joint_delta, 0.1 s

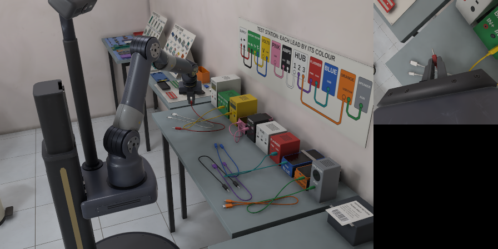R joints -38 36 78 17 46 -40, 476 383 884, 16 38 -91, 93 -37 0, 10. Torso joints 385. Base. Camera -89 -1303 1638, 27 85 -45, 95 -32 -4

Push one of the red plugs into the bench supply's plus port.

R469514479404469735490 B500500500
